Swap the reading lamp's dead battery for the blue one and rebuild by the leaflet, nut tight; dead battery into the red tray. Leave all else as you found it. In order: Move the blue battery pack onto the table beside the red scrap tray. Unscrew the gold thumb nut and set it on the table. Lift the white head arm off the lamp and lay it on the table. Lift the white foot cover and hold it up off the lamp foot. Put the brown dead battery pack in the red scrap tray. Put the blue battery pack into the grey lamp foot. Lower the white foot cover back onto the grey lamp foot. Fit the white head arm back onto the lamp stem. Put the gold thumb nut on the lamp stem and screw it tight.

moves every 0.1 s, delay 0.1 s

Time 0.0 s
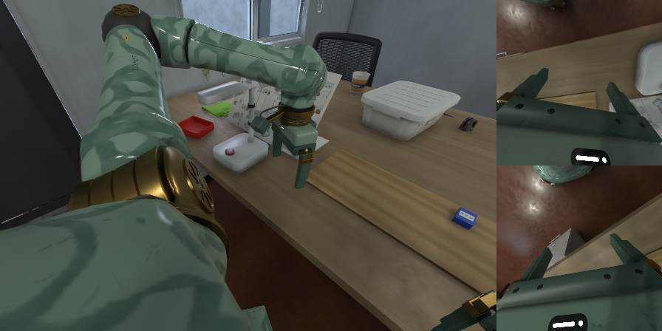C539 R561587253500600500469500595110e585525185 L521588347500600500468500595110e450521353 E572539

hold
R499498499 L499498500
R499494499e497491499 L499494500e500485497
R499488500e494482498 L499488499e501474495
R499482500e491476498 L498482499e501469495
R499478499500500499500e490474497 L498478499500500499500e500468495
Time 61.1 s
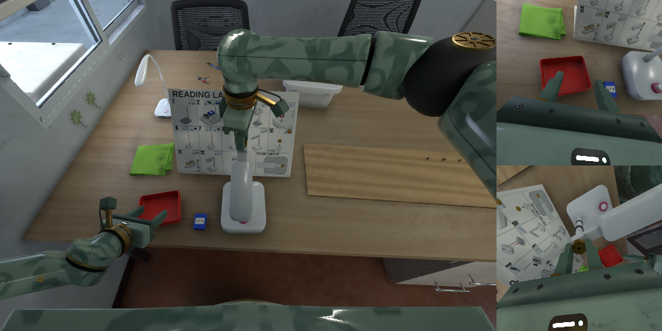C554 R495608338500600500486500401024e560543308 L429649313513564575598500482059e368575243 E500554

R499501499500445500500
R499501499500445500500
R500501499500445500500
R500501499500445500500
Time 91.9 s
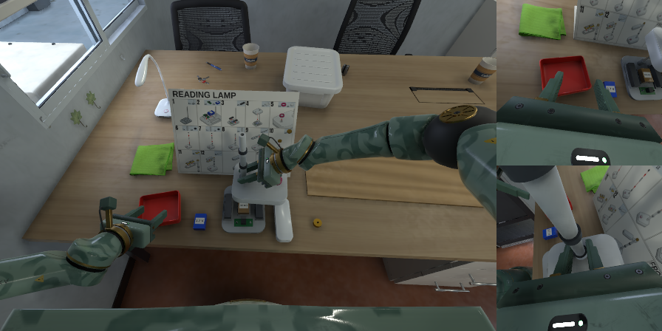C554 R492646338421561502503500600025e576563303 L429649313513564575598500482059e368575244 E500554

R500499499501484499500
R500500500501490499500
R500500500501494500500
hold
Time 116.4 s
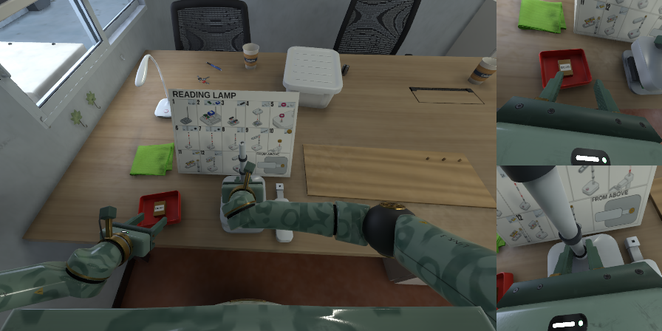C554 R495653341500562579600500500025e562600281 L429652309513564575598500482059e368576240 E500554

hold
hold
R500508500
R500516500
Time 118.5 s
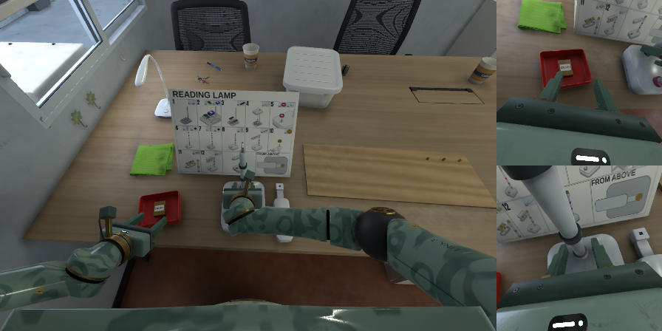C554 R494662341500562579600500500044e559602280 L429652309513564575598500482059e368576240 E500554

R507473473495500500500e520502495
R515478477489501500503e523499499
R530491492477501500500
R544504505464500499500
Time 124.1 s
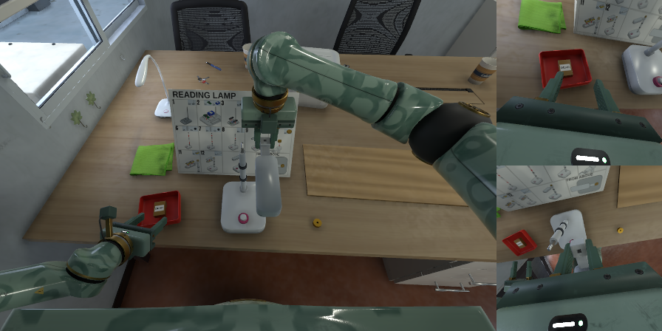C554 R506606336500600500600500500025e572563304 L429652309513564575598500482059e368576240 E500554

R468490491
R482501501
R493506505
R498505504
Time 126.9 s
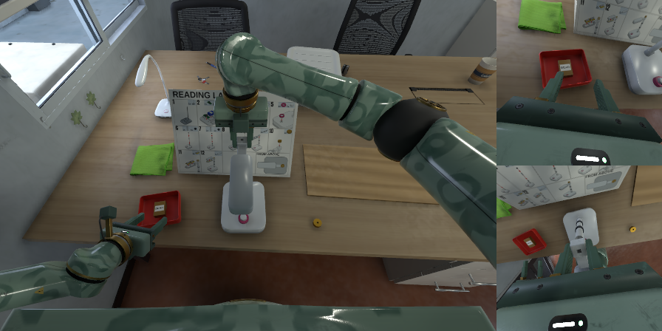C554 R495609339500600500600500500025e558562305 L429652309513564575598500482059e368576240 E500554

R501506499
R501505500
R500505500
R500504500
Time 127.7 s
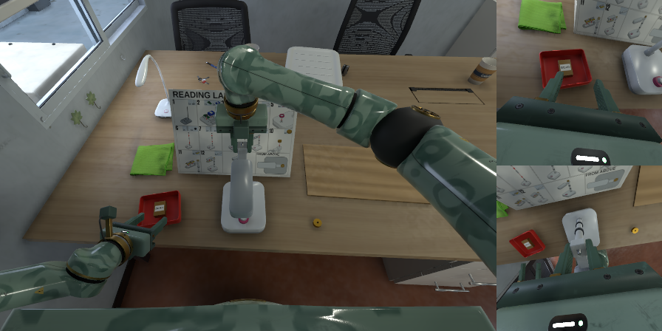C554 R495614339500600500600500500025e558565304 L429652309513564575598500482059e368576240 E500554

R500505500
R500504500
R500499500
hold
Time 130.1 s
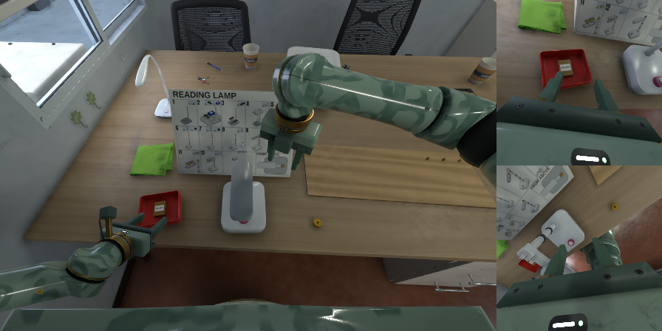C554 R522612324499600501587501450049e590561299 L429652309513564575598500482059e369576240 E500554

R540547478499531499500e534524469
R534552482499531500500
R528558485500531500500
R523561488500530500500
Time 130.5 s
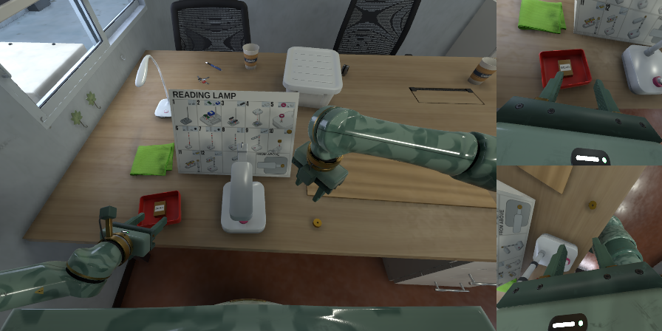C554 R538631315500600500556500417049e604570286 L429652309513564575598500482059e368576240 E500554

R518557490500526500500
R514549493500521500500
R510536496500512500500
R506524498
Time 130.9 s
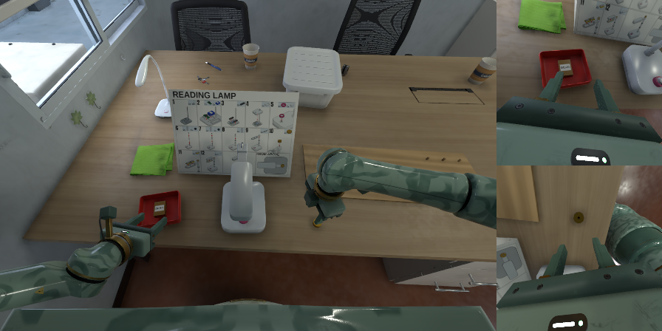C554 R546654311500600500522500402049e607580277 L429652309513564575598500482059e368576240 E500554

R503514500
R501508500501500500500
hold
R500500500
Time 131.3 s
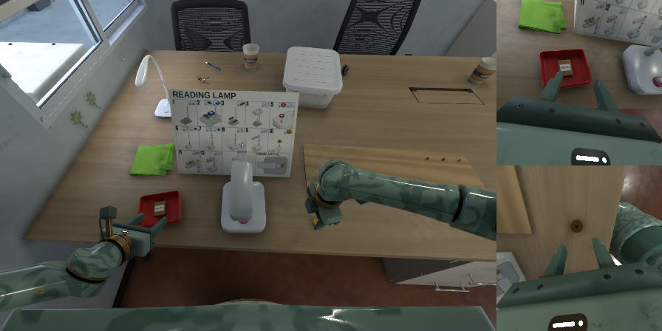C554 R548662311500600500518500402049e606583275 L429652309513564575598500482059e368576240 E500554

hold
hold
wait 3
R508509501500500500494
R514517502500500500491
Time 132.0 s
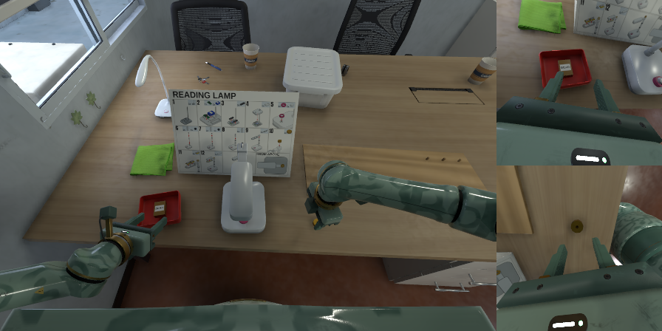C554 R548662311500600500518500402049e606583275 L429652309513564575598500482059e368576240 E500554

R515522502
R511521501
R506518500
R502512500
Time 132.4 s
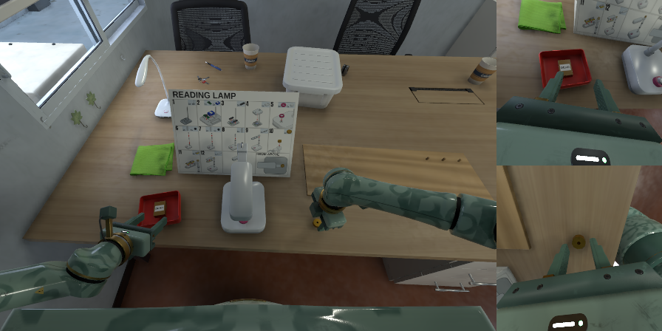C554 R554671311500600500518500402040e607586273 L429652309513564575598500482059e368576240 E500554

R500508500
R500505500
hold
hold
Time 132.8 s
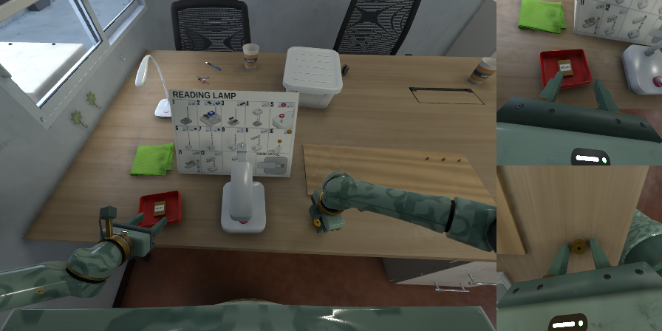C554 R554674312500600500518500402040e605587272 L429652309513564575598500482059e368576240 E500554

R500500500500500500460
hold
hold
hold
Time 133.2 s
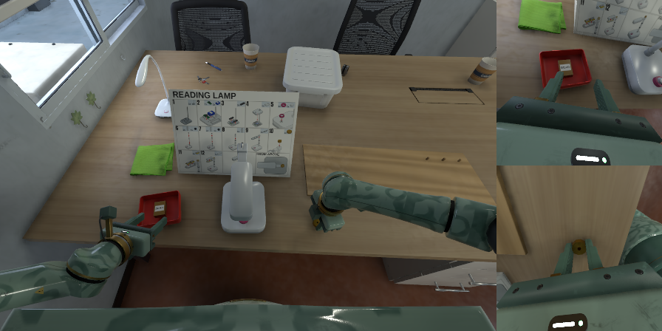C554 R554674312500600500518500402024e605587272 L429652309513564575598500482059e368576240 E500554

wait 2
R500483500
R498467501500498500500
R493458504500488500500
R486458507500475500500
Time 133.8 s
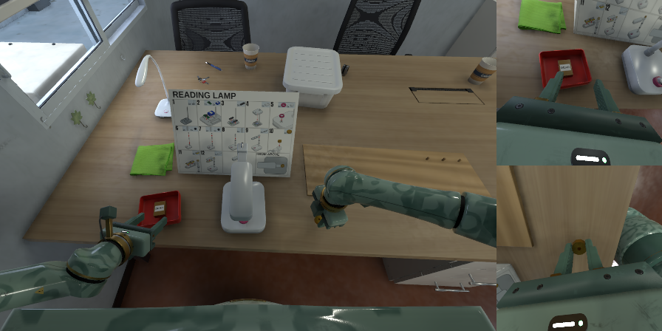C554 R553666312500600500520500402024e608585273 L429652309513564575598500482059e368576240 E500554

R479461511500464499500
R475465513499459499500
R473467513499456500500
R473468513500456500500
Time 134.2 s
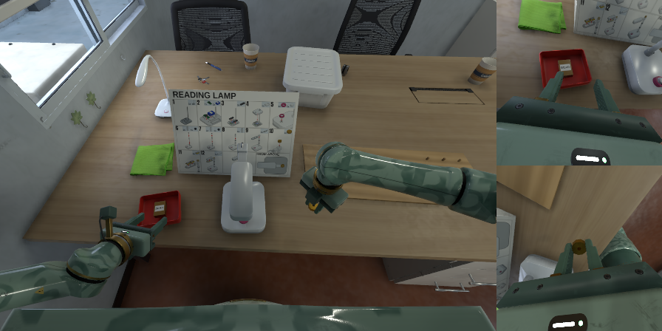C554 R545650317500600500566499425024e606579280 L429652309513564575598500482059e368576240 E500554

R474468514500456500500
R474468514500456500500
R474468514500455500500
R474468514500455500500
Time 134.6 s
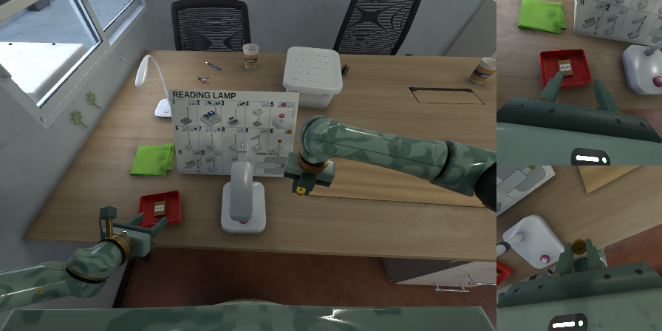C554 R534637322500600500598500479024e598574289 L429652309513564575598500482059e368576240 E500554

R474467514500456500500
R473467513500456500500
R473468513500456501500
R474468513500456501500
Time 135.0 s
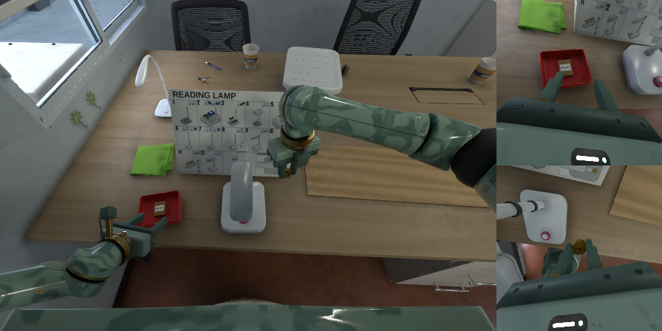C554 R523624328500600500591500542024e589568297 L429652309513564575598500482059e368576240 E500554

R474468514501456500500
R474468514501455500500
R473468513500455500500
R474469513500456500500
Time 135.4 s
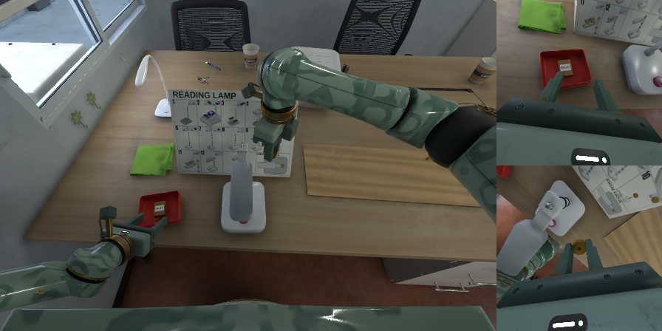C554 R512611334500600500547500588024e578563302 L429652309513564575598500482059e368576240 E500554

R476474511501460500500
R479482509501466500500
R483493505500479500500
R486501502
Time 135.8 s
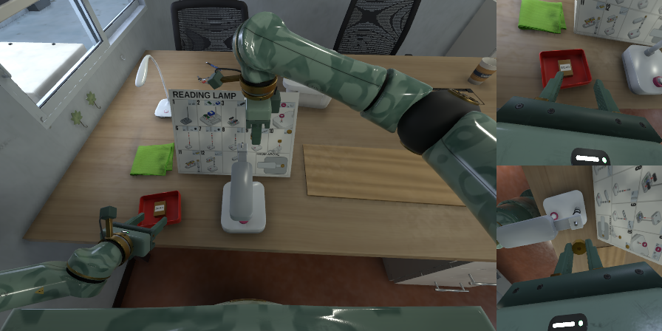C554 R502602339500600500496500600024e566559306 L429652309513564575598500482059e369576240 E500554

R490506500
R494505499
hold
R500500500
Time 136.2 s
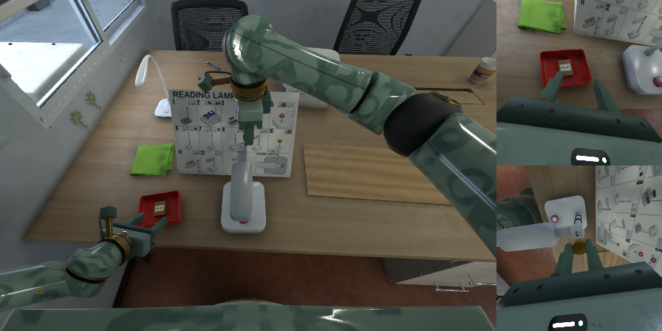C554 R498603339500600500493500600024e561560306 L429652309513564575598500482059e369576240 E500554

hold
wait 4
R499500499
R497500499
R495501499
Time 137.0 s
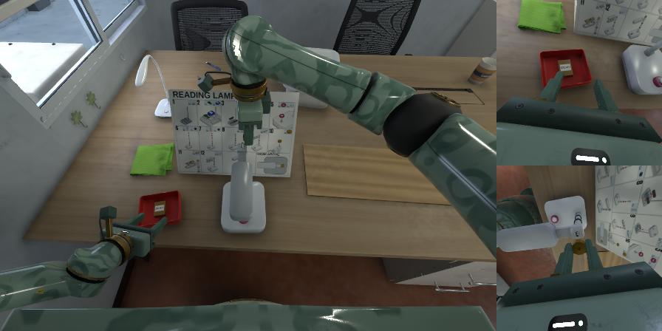C554 R498604339500600500493500600024e561560306 L429652309513564575598500482059e368576240 E500554

R495501499
R495501499
R495501499
R495501499
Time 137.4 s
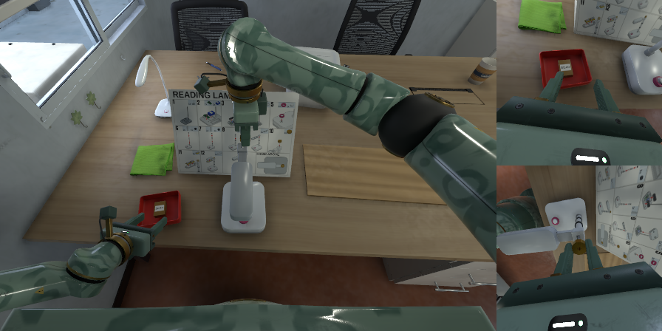C554 R496604339500600500493500600024e559560306 L429652309513564575598500482059e368576240 E500554

R496502499
R498503500
R500504500
R500504500
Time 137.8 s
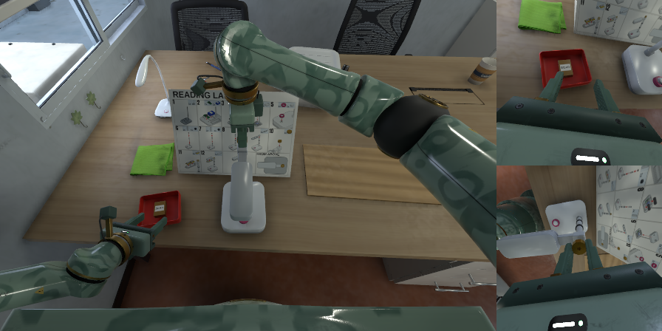C554 R495605339500600500493500600024e558561305 L429652309513564575598500482059e369576240 E500554

R500504499
R500504499
R500505499
R500505500
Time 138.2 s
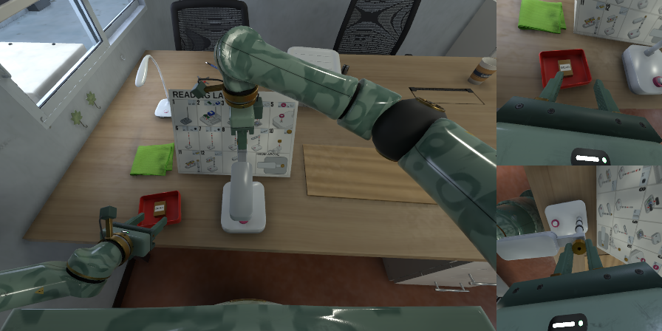C554 R495607339500600500493500600024e558562305 L429652309513564575598500482059e368576240 E500554

R500505500
R500499499
hold
hold
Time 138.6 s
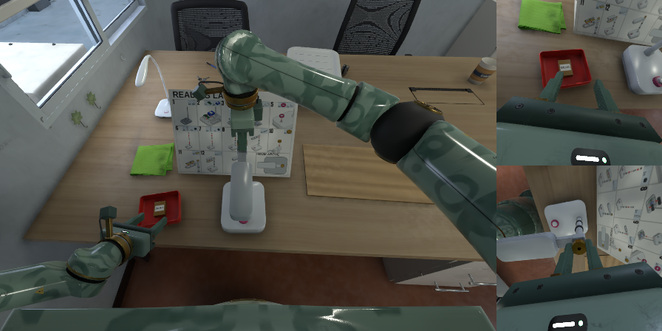C554 R495608339500600500493500600024e557563305 L429652309513564575598500482059e368576241 E500554

hold
hold
hold
R500499499500523500500
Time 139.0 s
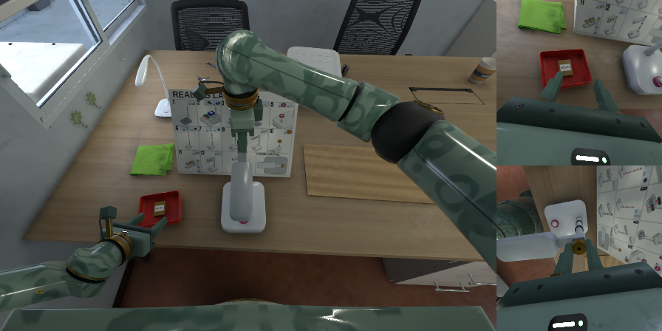C554 R495608339500600500493500600024e558563305 L429652309513564575598500482059e368576240 E500554

R500499499500546500500
R500499499500557500500
R500499499500558500500
R500499499500559500500
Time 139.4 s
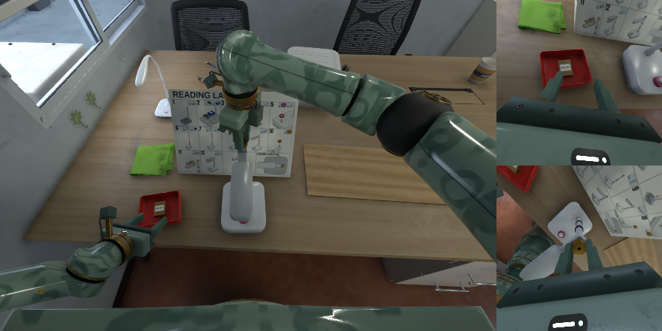C554 R495608339500600500553500585024e558560306 L429652309513564575598500482059e368576240 E500554

R500499499500558500500
R500499499500558500500
R500499499500559500500
R500499498500559500500
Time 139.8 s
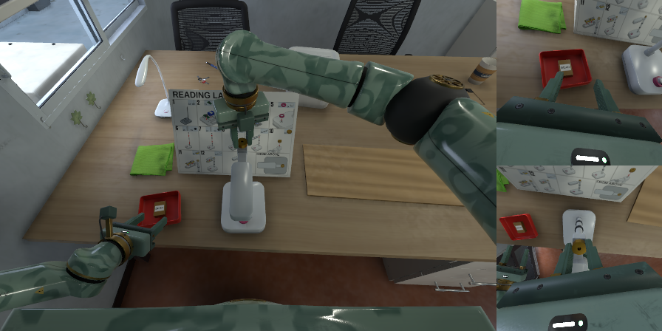C554 R495608339500600500598500518024e559554307 L429652309513564575598500482059e368576240 E500554

R499499498500558500500
R499499499500558500500
R499499499500559500500
R499499499500559500500
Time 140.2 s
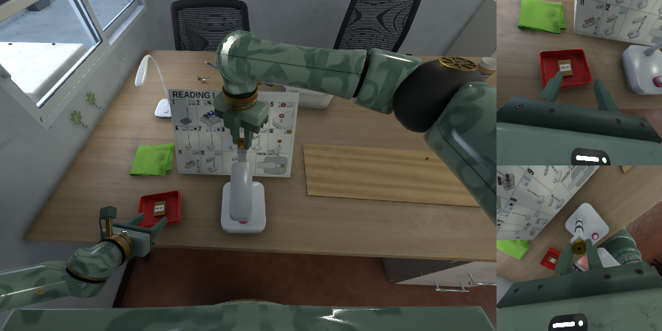C554 R495608339500600500579500439024e559549307 L429652309513564575598500482059e368576240 E500554

R499499499500558500500
R499499499500558500500
R499499499500559501500
R499499499500558501500
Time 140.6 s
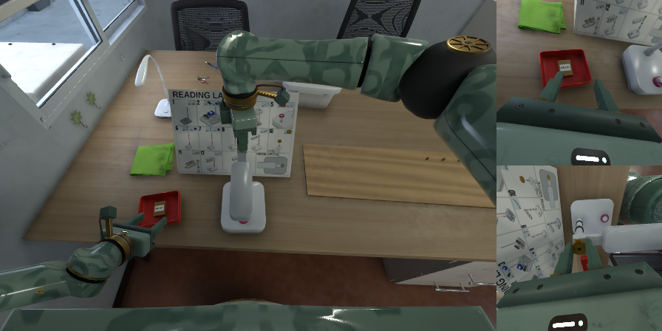C554 R495608339500600500507500400024e559543308 L429652309513564575598500482059e368576240 E500554

R499499499500558500500
R499499499500558500500
R499500499500559501500
R499500499500559500500e495482498
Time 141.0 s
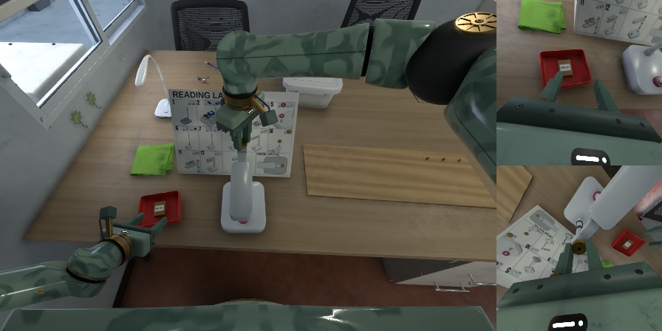C554 R495608339500600500431500428024e558538308 L429652309513564575598500482059e368576240 E500554

R499500499500558500500
R499500499500558501500
R499500499500558500500
R499500499500559500500
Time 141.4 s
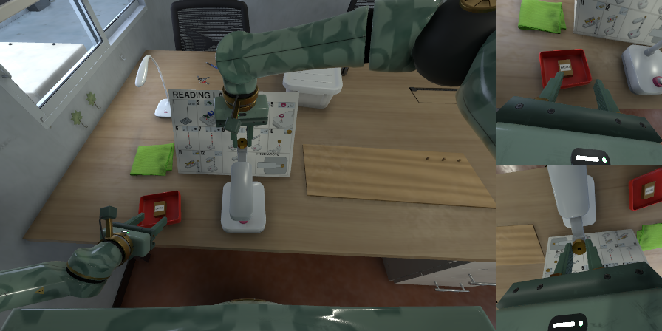C554 R495609339500600500400500503024e556531307 L429652309513564575598500482059e368576240 E500554

R500500499500559501500e491482496 Le500500500
R500500499500558500500e494488497
R500500499500558500500
R500500499500558501500
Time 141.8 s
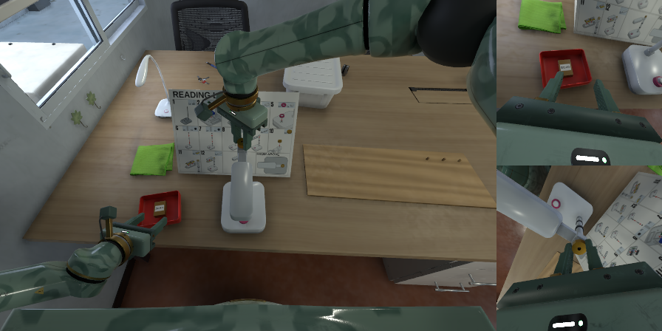C554 R495608339500600500436501576024e553524306 L429652309513564575598500482059e369576240 E500554

R500500499500555500514
R500500499500535500500
R500500499500514500500
hold
